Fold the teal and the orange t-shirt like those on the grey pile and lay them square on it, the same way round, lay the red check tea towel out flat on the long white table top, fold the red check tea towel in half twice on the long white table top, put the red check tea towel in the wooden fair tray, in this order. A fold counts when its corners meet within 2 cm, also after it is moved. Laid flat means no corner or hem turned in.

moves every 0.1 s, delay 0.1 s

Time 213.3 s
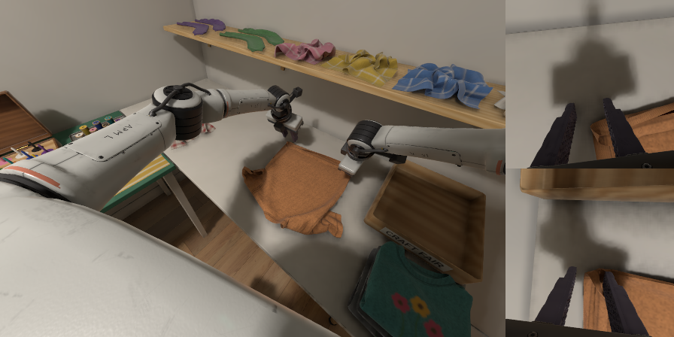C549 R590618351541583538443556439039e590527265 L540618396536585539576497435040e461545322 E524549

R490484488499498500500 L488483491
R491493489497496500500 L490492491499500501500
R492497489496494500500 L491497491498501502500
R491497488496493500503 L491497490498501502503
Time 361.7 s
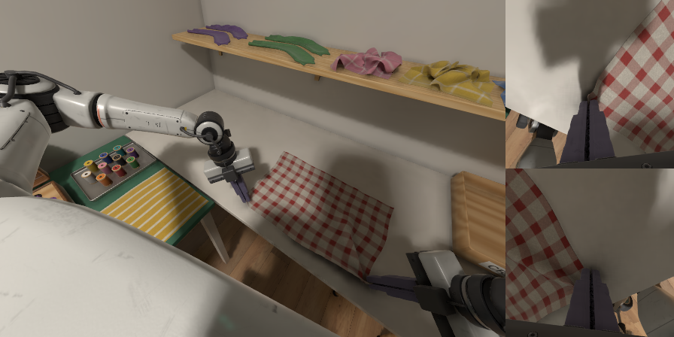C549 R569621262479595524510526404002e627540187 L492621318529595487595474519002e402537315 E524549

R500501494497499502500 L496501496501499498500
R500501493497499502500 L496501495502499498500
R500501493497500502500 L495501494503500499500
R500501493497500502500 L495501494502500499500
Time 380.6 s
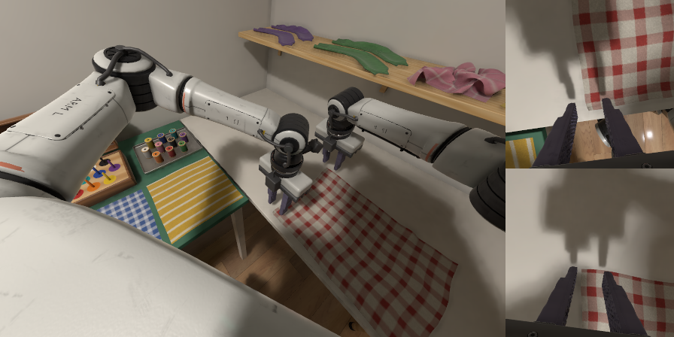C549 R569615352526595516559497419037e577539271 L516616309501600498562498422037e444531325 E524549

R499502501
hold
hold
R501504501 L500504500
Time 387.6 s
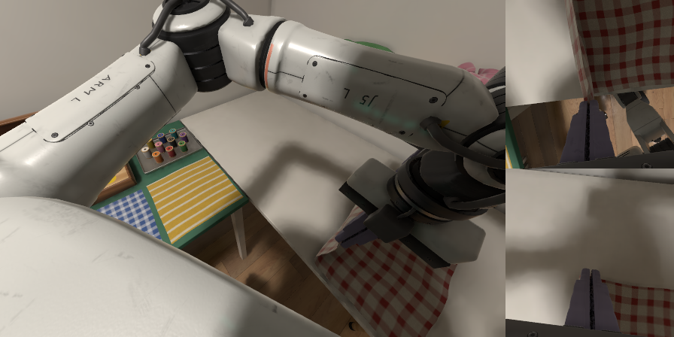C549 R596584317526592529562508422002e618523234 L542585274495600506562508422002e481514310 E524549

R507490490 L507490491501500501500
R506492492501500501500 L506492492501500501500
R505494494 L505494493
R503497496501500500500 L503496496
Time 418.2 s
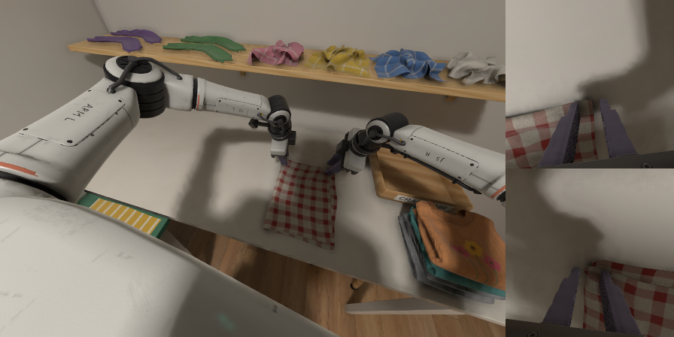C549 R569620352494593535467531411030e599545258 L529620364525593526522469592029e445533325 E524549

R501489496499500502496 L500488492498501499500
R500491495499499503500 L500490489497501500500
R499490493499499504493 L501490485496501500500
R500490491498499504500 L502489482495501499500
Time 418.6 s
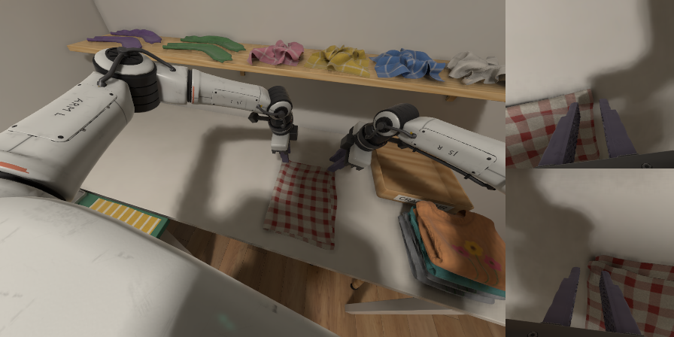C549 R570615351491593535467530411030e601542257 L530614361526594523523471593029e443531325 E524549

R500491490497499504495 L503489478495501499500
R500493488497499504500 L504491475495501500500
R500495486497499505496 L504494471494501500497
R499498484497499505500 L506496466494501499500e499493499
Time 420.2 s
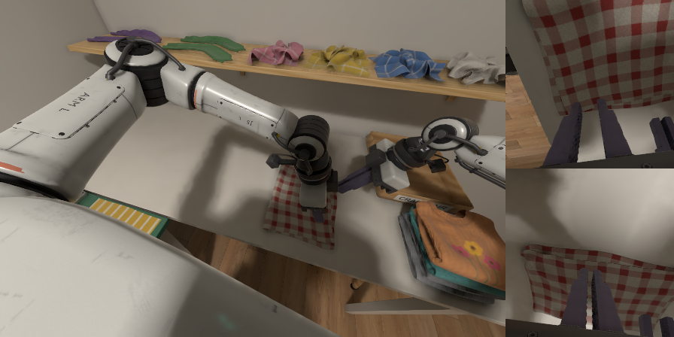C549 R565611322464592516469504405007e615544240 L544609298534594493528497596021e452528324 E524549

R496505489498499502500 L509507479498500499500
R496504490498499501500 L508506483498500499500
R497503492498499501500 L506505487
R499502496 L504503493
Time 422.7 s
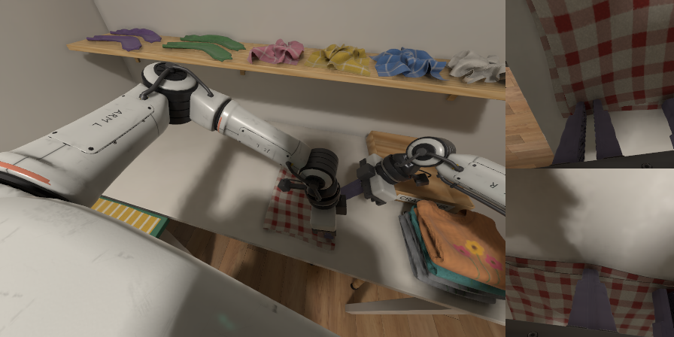C549 R563622319461591512471500404000e614550240 L552622291536593489529500596012e461536323 E524549

L499501495
L499501495
L499500495
L499500496
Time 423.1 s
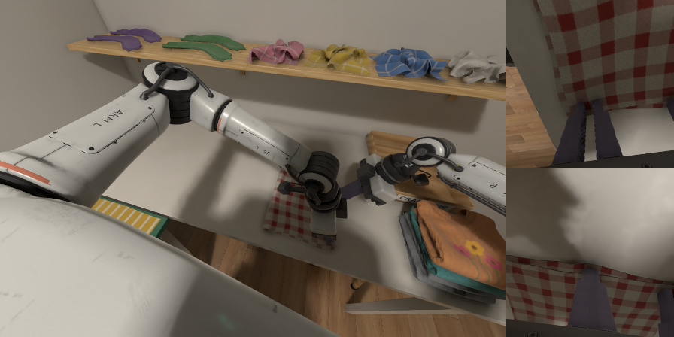C549 R563622319461591512471500404000e614550240 L552622289536593489529500596011e461535322 E524549

L500501497
L500501498
hold
hold
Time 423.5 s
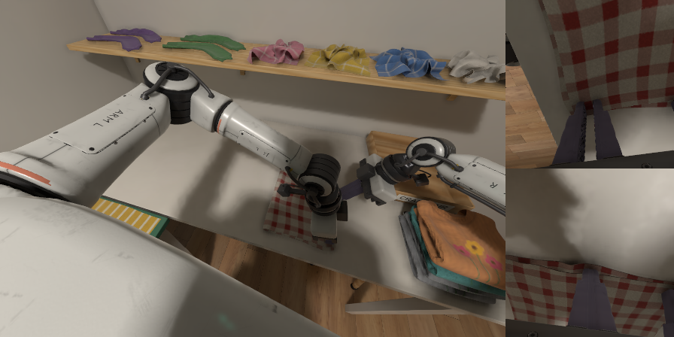C549 R563622319461591512471500404000e614550240 L551622288536593489529500596011e461535322 E524549

hold
L500501499
L499501497
L499501496
L499500496
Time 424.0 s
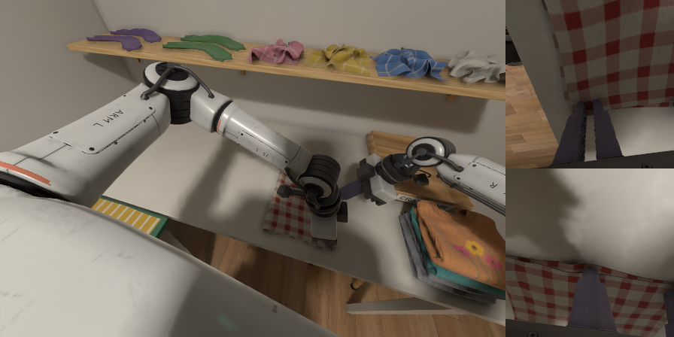C549 R563622319461591512471500404000e614550240 L551622287536593489529500596011e461535322 E524549

R500499500 L499498497
R500495500 L500494499
R501488500 L499487501
R502482499500500500510 L496481502500500500503
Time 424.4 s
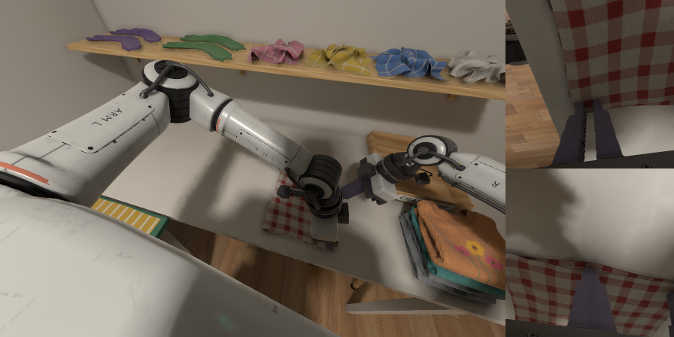C549 R563620319461591512471500404000e614549240 L551620286536593489529500596012e461535322 E524549

R501484496500500499507 L489484503500500501500
R499489492500500499509 L481489504501500502507
R498492489500500498500 L475491506502500503500
R498492487500500497513 L472491506502500503505
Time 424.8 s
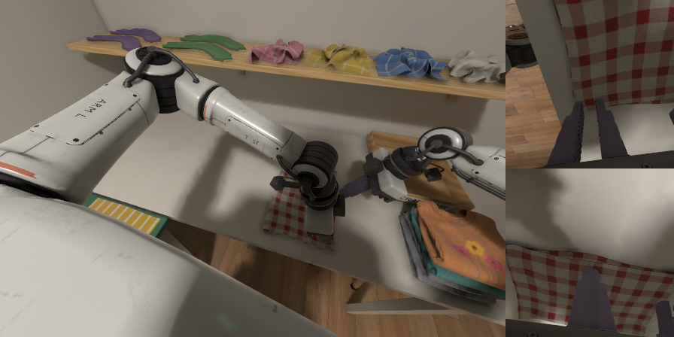C549 R563614316462592512470500404003e615546239 L544613287534593490529499596019e457530323 E524549

R497491485499500497500e505490493 L470491507502500503500
R496491483499500497506e505489493 L469491507502500504506
R495494481499500497500 L469493507502499505500
R494496480499500497505 L471496506502499505503
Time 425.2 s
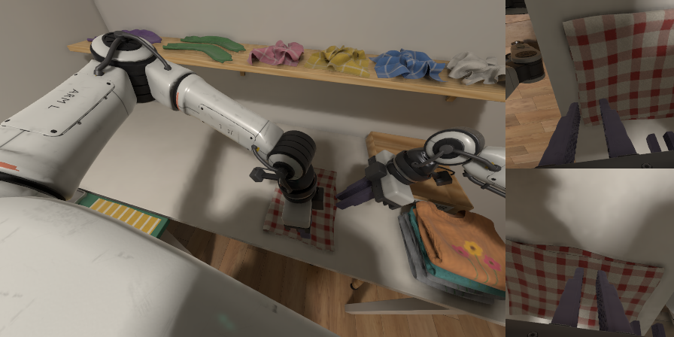C549 R561611309467594512470501404019e618543235 L531610290530595494529498596029e447526325 E524549

R493497479499500496500 L474497506502500504500
R493499477500501495505 L476499505502500504500
R491501476500501495500 L477501505502500503500e487493498
R490501477499500495505 L479502504502500503504
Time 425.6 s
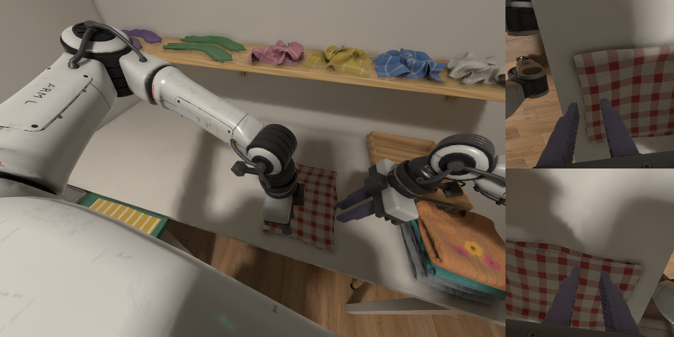C549 R558610300473596512470503405029e620541231 L520609293524597497528496596032e439523324 E524549

R489502477499500495500 L482503504501500503500
R489503478499500496503 L485504504501500503500
R489503479499500496500 L487505503501500503500
R489503480499500496503 L490505502501500502504
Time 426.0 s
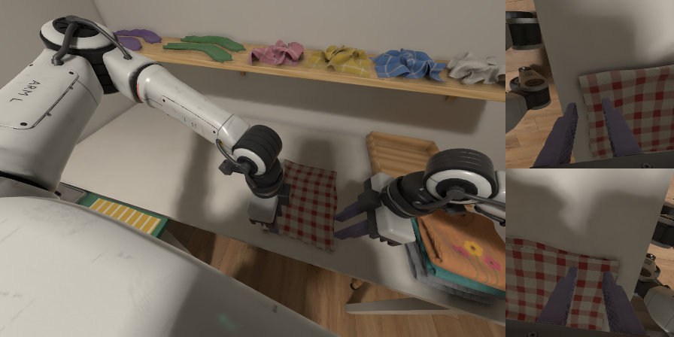C549 R554611290480597511470505405037e621540230 L512611294520598499529495596036e433522324 E524549

R490504483499500497500 L493506501501500501500
R492504486499500498500 L495506501501500501500
R496503492
L499501500500500501500
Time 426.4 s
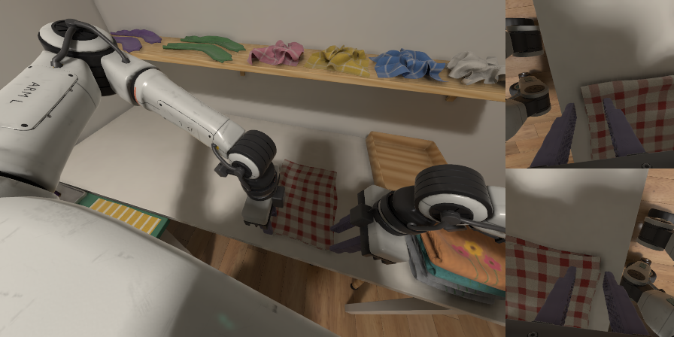C549 R550613283485598510470505405040e620540231 L509613295519598500529495596040e432522324 E524549

R500500500 L500500500
hold
R500501500
R499504500 L500504500
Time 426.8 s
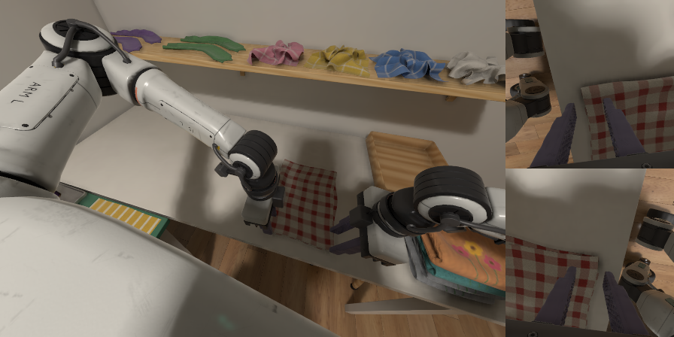C549 R550613283485598510470505405040e620540231 L509613295518598500529495596040e432522324 E524549

R499508499 L500508499
R499512499e499503501 L500512499
R499514499e499504501 L500514499500500500497
R499514499e498505502 L500515499
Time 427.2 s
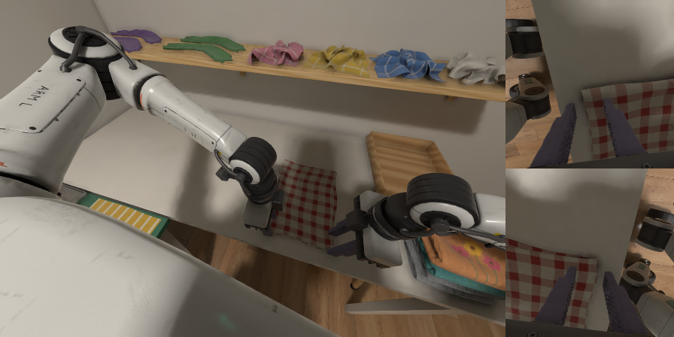C549 R549617282484598510470505405040e620542232 L509617295518598500529495596040e433524324 E524549

R498514499499500500500 L500514499
R498512498 L500512499500500500497
R499510499500500500494 L500510499500500500495
R500506501 L500506500
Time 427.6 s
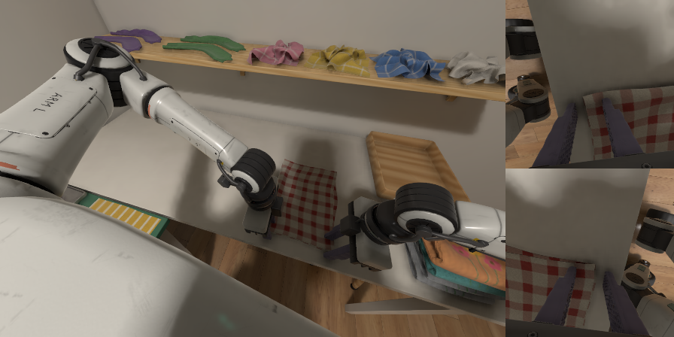C549 R548623282485598509470504405040e619544233 L509623294518598500529495596035e435528325 E524549

R500502502500500500491 L501501502500500499496
L501501503
R501501501500500500496 L501501503501500500497
R501501502 L501501503
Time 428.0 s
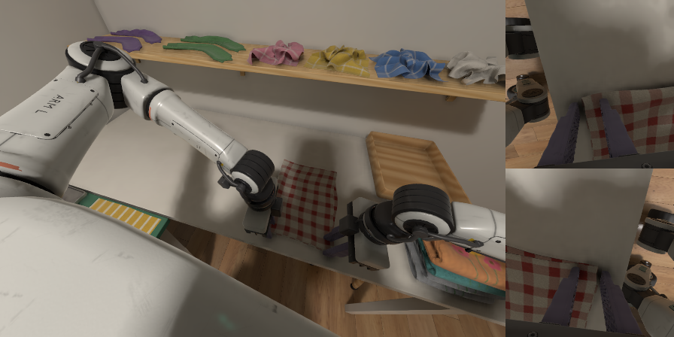C549 R549623283485598509470505405028e619545233 L510623295518598500529495596028e434529325 E524549

R501502502501500500494 L501501502501499500496
R501501502 L501501503
R501501502500500500497 L501501503501500499494
R501502503500500500500
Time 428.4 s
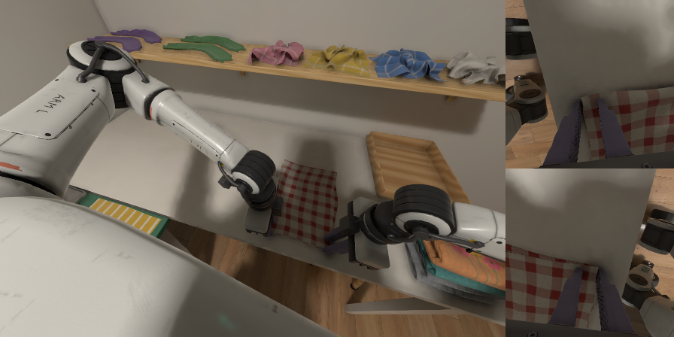C549 R549623283485598511470506405020e619545233 L510623296518598502528493596019e435529325 E524549

R501501503501500500494 L500501502501500500496
L501501503
R501502502501500499495 L501501503501500500495
R501502502502501499500 L501501503
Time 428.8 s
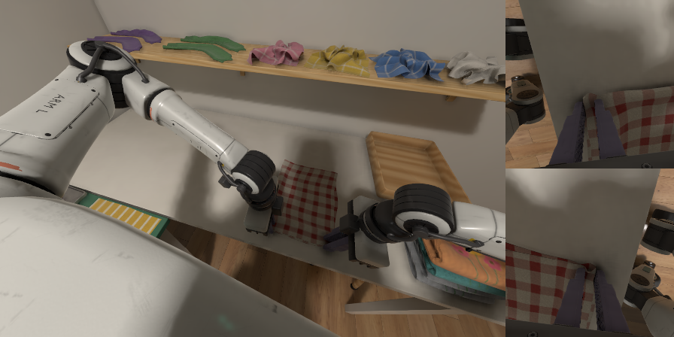C549 R549623284485598512470507405013e619545233 L510623297519598503528492596012e435529325 E524549

R501502502501501499496 L500502503500500500497
R502502503500500500500 L500502503
R502502503500500500500 L500502503
hold
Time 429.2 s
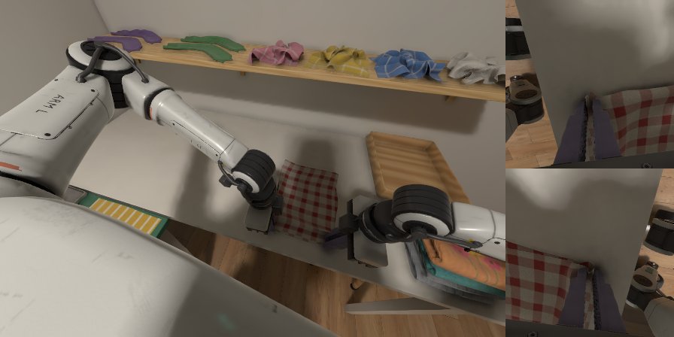C549 R549623285486598513470508405011e619545233 L511623297519598503528492596010e435529325 E524549

hold
R501502501500500500496 L500502502500500500497
L500502502500500500497
R502503500
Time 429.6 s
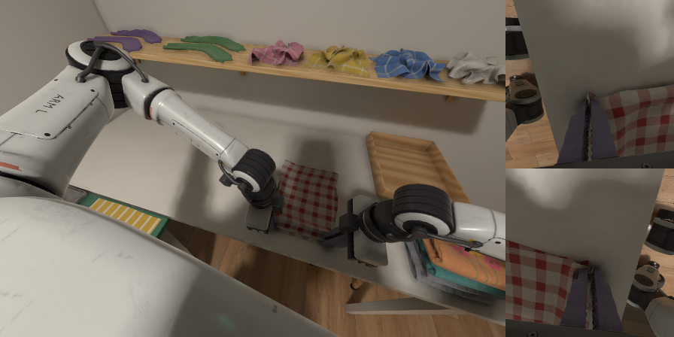C549 R549623286485598514470509405007e619545233 L511623298520598503528492596005e435529325 E524549

hold
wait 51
R502502499494499501505 L498502500495501502507
R502501498489498502515 L497501498490501504517
R500502495491499502500 L497501495492501503500e499497500
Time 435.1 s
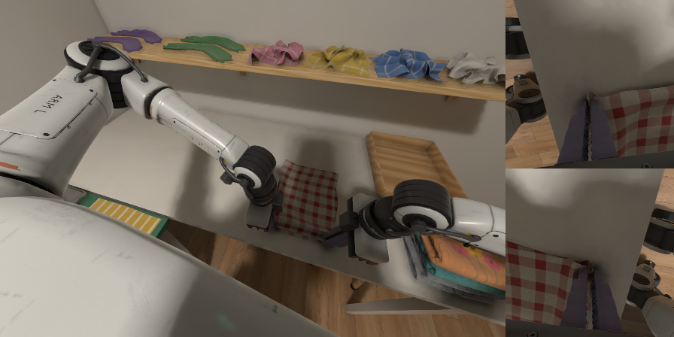C549 R549623286484598509471504405007e619544233 L511623298518598498529497596005e434529325 E524549

R499502491496500501521 L496501491497501501525e501496500
R497501489 L497501490e502499500
R497501490500500500506 L497501490500500500506e501502500
R497501490 L497501491
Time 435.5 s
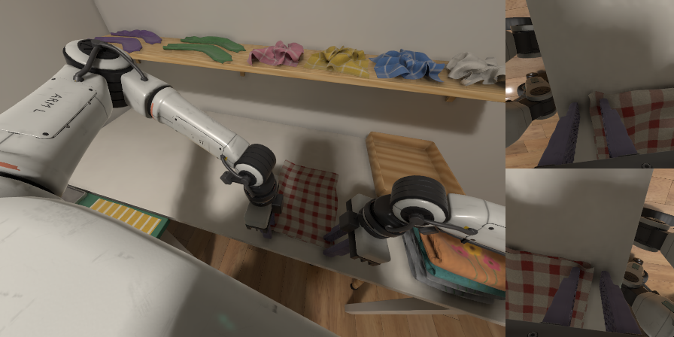C549 R548623282483598503471498404036e618544234 L509623294516598493530501595036e434528325 E524549

R498501491500500499506 L497500491499500500506
R498498493499500498500 L497498493
R499495497499500498500 L499494497499500499500
R501490504498500496500 L501490503499500497500
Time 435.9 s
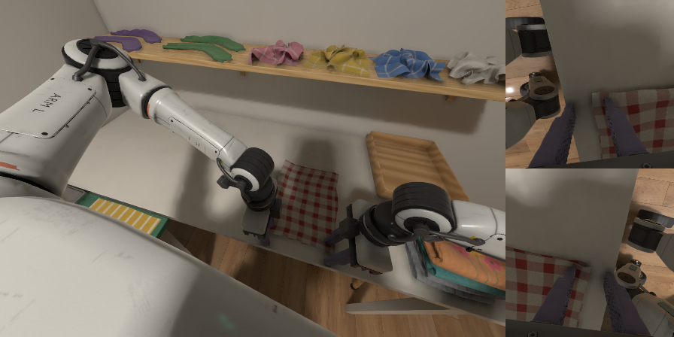C549 R547622279485599503471499404042e619544233 L508622291517598493530502595042e434528325 E524549

R503488509498500494500 L503488508499500495500
R502492510498500494500 L503491510498500495500
R502496509498500494503 L503495509499500496500
R502499505 L502498506
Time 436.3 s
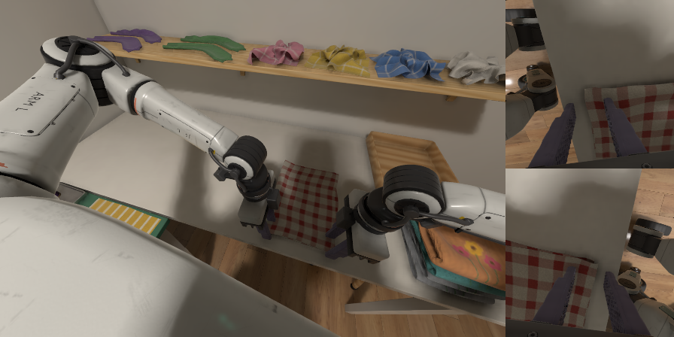C549 R548618282492600500471498404042e616541239 L509618294523597491530502595042e428527324 E524549

hold
hold
hold
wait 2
R500503499501500500500 L500504499
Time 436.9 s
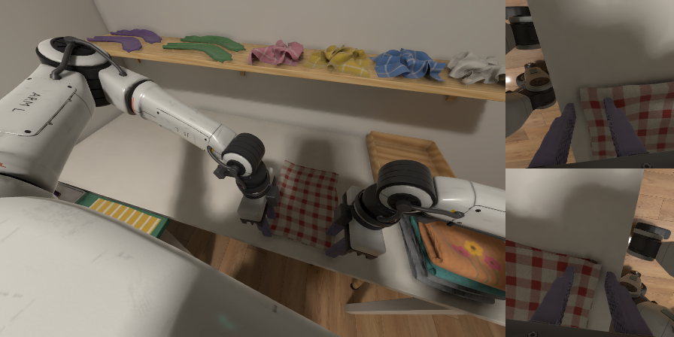C549 R549618283494600500471498404045e615541241 L509618295524597491530501595042e426527324 E524549

R500507498501500500497 L500507498501499499500
R500510496502500499500 L501510498502499499500
R500511496 L500511498
R500510497502500500500 L500510498502499500500
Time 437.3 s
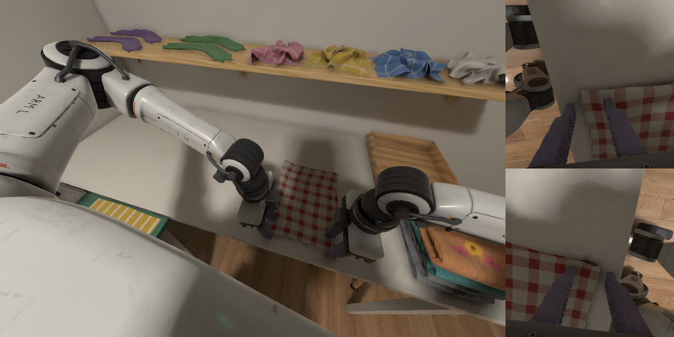C549 R549621282495600502471500404045e615542241 L510620294525597493529500596042e427529324 E524549

R501508497502500500496 L501508499502499499495
R501505499
R501503500500500499495 L500503501500500500491
R501503501 L501503502
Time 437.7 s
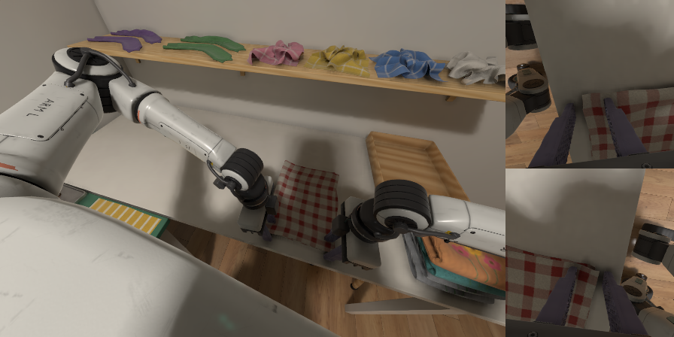C549 R549624281496600505471503404038e616544240 L510623294526596496528497596040e428531325 E524549

R501503501499500500496 L500503502500500500496
R501503502 L501503502
R501503501499500500493 L500503502500500500494
R501503502 L501503503
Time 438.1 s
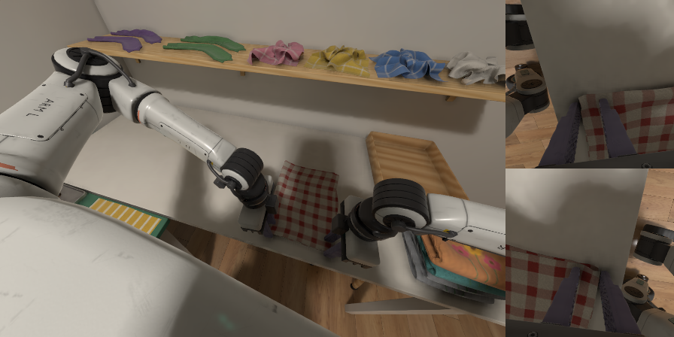C549 R549624282496600505471504404030e615544240 L510623295526596496528496596029e428531325 E524549

R501503501500500500497 L500503502500500501496
R501503502 L501503502e503497501
R501503502500501501493 L501503502500500500494
R502503503 L501503503
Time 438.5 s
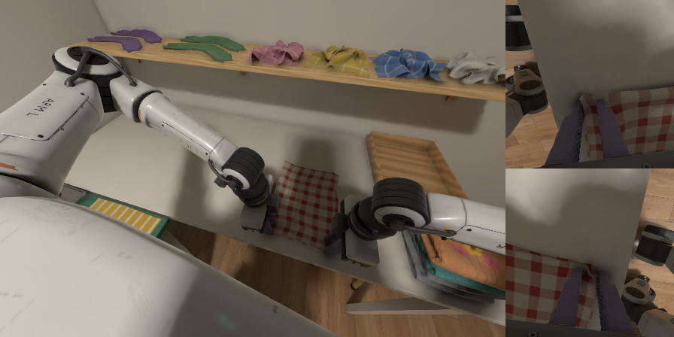C549 R549624283497600506471505404022e615544240 L511623296526597497528495596021e429530325 E524549

R502503502500500500496 L500503503499500500496
R502503503 L500503504
R502503503499500500496 L500503503500500501495
R502503503 L500503504
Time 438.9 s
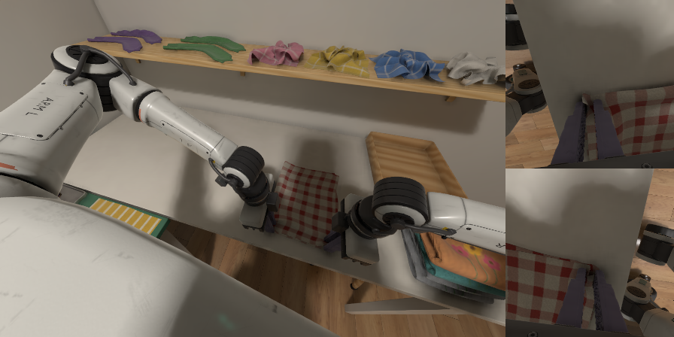C549 R550624284496600506471505405013e615544240 L511623297527596497528496596013e428530325 E524549

R502503503
R502502502500500499494 L499502503500499500497
R502502502500500499494 L499502503
R501502500500500500504 L499502502500500501503
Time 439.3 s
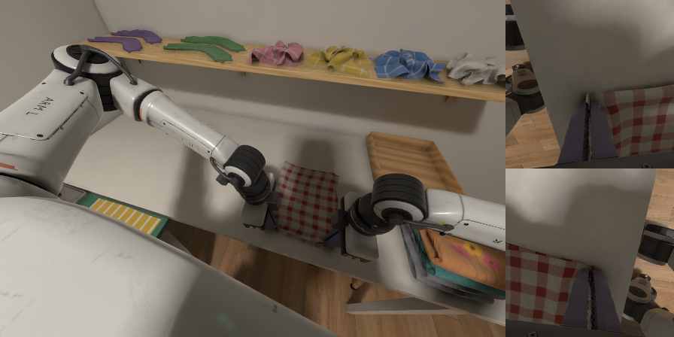C549 R550623285496600506471504405004e615543241 L511623297527596497528495596004e428530324 E524549

hold
hold
hold
hold
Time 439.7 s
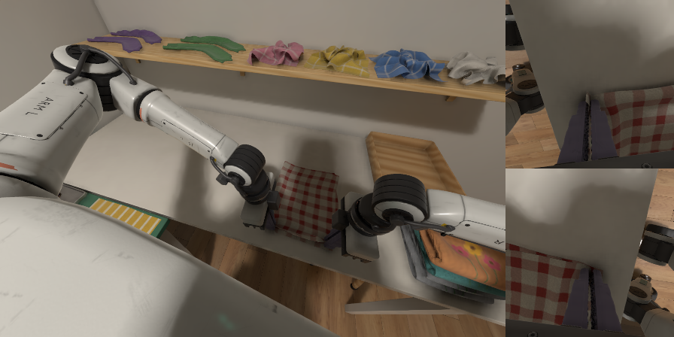C549 R550623285496600506471505404005e615544240 L511623298526596497528496596005e428530324 E524549

hold
R500500500500500500500 L500500500500500500500
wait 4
R500500499498500500507 L500500501500500500495
R499499497497500501521
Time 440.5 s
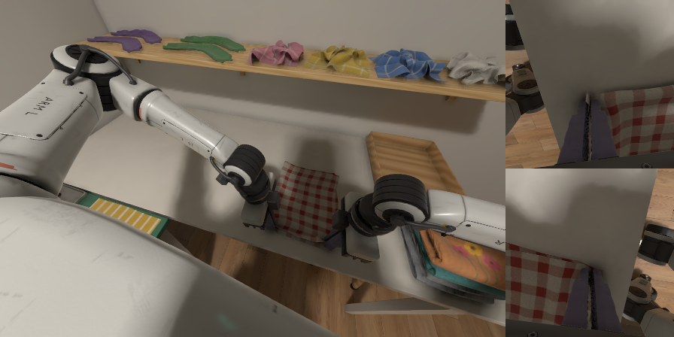C549 R550623284496600506471504404005e615543240 L511623297526596497528496596005e428530324 E524549

R499499495
R498499492501500500525
R497500490502500499500
R496500490502500499504
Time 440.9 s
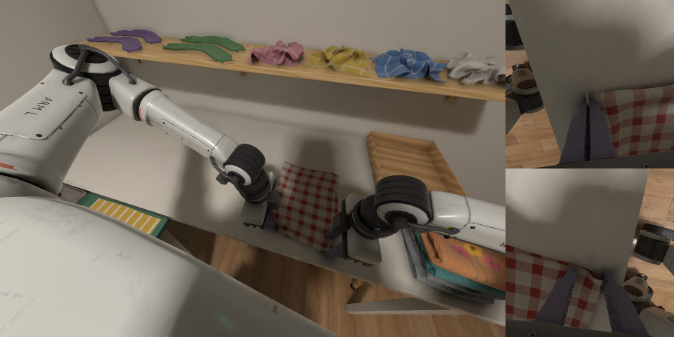C549 R549623282496600505471503404040e615543240 L511623298527596497528496596002e428530324 E524549

R498499494
R500497498
R500496502
R501497503
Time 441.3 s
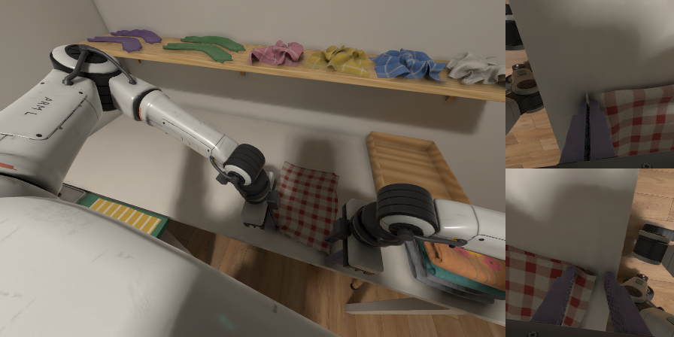C549 R549622280496600506471505405044e616543239 L511623298527596497528496596002e428530324 E524549

R501499503
hold
hold
hold
R496503500500500499497
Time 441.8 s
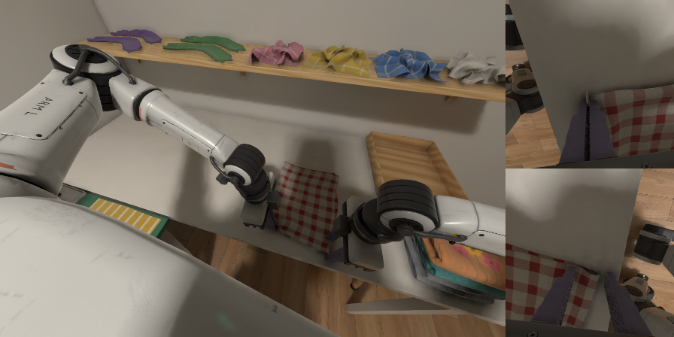C549 R549622281496600506471505404044e616543239 L511623298527596497528495596002e428530324 E524549

R493506500499500498500
R495507500
R499507500
hold
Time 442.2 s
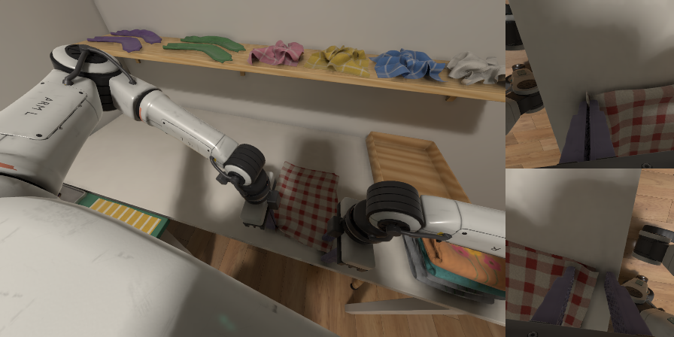C549 R547624281498600505471504404044e614544242 L511623298527596497528496596002e428530324 E524549

R500503500500500500495
R501503501 L500501500
R501503502501500500494
R501503503
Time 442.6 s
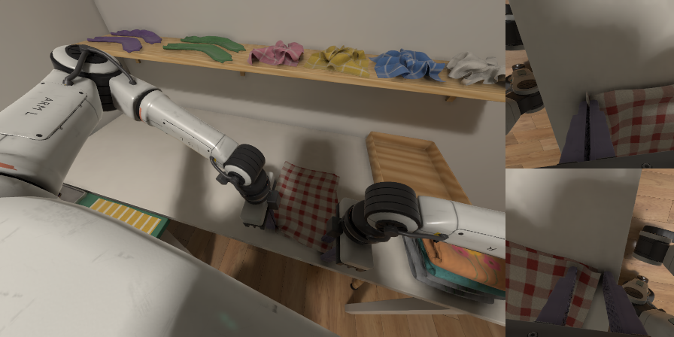C549 R547624281499600505471505404038e614544242 L511623298527596497528495596002e428530324 E524549

R501503502501500500492
R501503503
R501503502501500500495
R502503504
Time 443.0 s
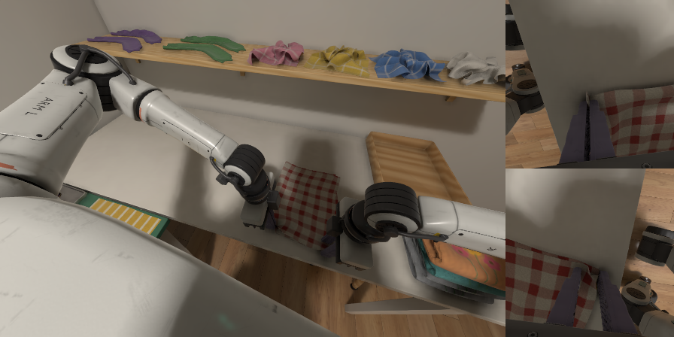C549 R547624282499600507471506405025e614544242 L511623298527596497528495596002e428530324 E524549

R502504503500500500496
R502504504
R502504503
hold
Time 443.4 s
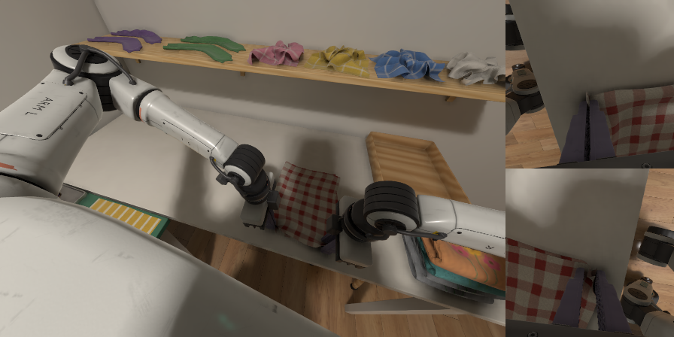C549 R548624283499600508471507405017e613544243 L511623298527596497528495596002e428530325 E524549

hold
hold
R501504502500501501496
R502504503500501501491
R502504503500500500500
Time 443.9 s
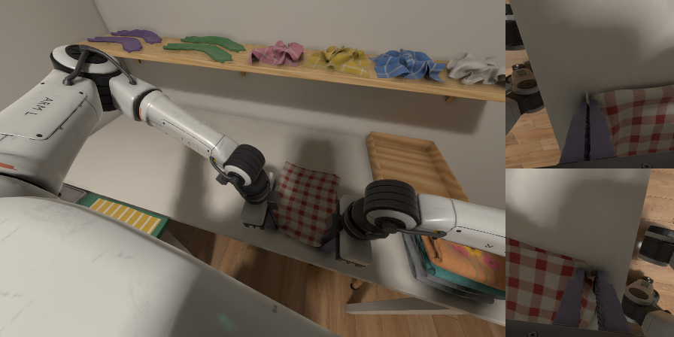C549 R548624284499600508471507405017e614544243 L511623298527596497528495596002e428530325 E524549

R502504503
R502503502
R501503501500500500497
hold
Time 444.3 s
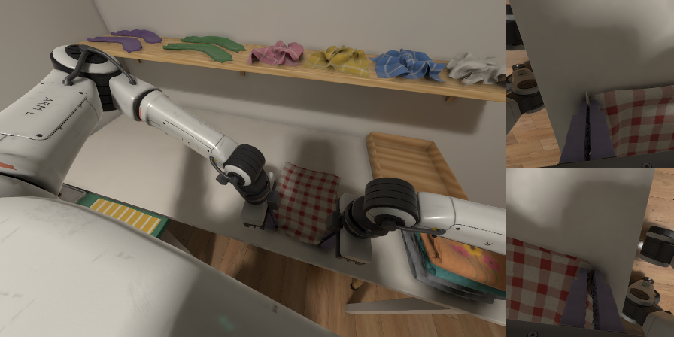C549 R548624285499600508471507405007e613544243 L511623298527596497528495596002e428530324 E524549

hold
hold
R500502500
hold
hold
R500502500
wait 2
R501501500499500501490 L500500501
R501500501499500502500 L500499501499500501500
R501498502499500502500 L501498502
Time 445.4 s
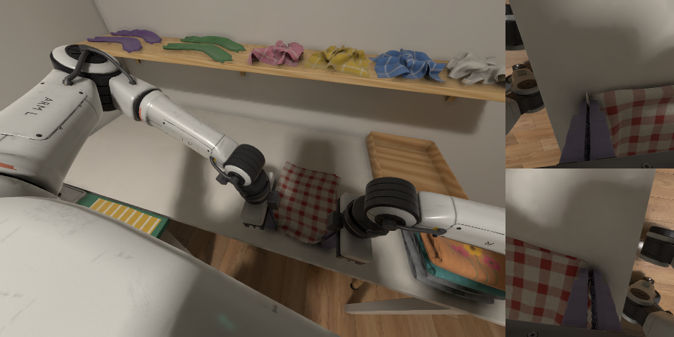C549 R548623285499600508471507405005e614544242 L511623298527596497528496596002e428530324 E524549

R501496503499500502500 L501496504499500501500
R502494505499500503500 L501494505500501501500
R503492507499500503500 L502493506499501502500
R503491509499500503500 L503492508499500502500
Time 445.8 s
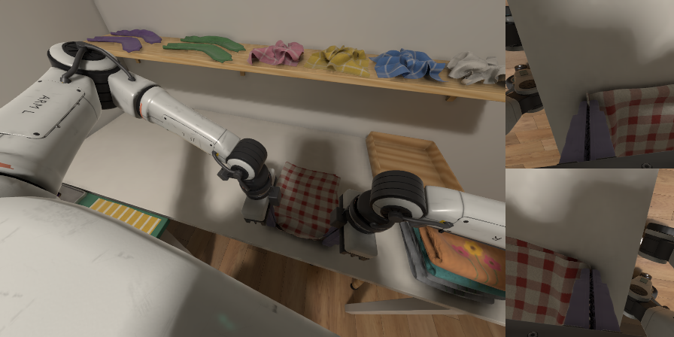C549 R549622286495600506471505404003e615543241 L512621299525597495529497596002e428529324 E524549

R504489511499500504500 L503491511499500502500
R505486514498500504500 L503488514499501503500
R506484517498500504500 L505485517498501504500
R507482521498500504500 L506482520498500504500
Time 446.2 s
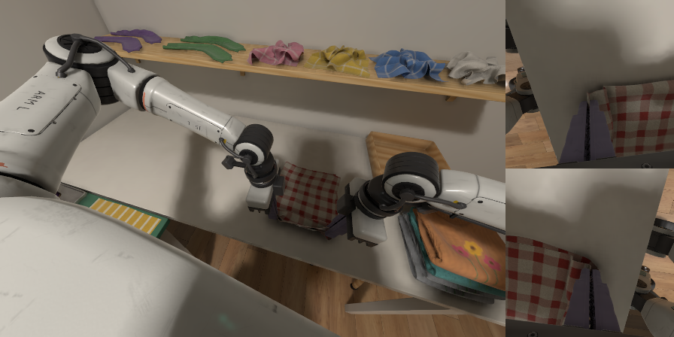C549 R551617291490599504471501404003e615542240 L513617304521597493530500596002e429526324 E524549

R508481522498499504500 L507481521498500504500
R508482521498499504500 L507482521499501503500
R508483520498500503500 L507483520499501502500
R507484519498500502500 L506484519498500502500
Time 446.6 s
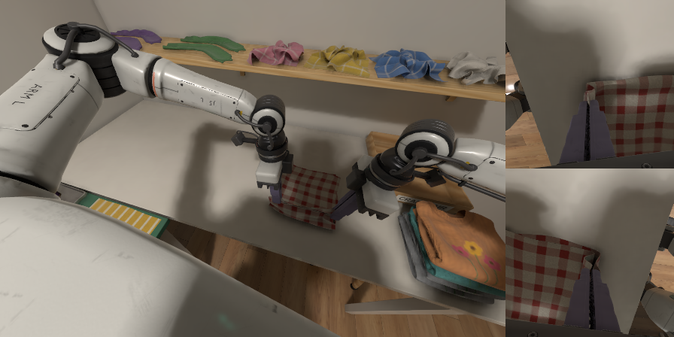C549 R554609300483599501472496404003e614539242 L516609312516598490530504595002e433523324 E524549

R506485518 L506485518498500501500
R506486517499500500500 L506487517
R506487516498500500500 L505488515499500501500
R506489515 L504489514498500501500
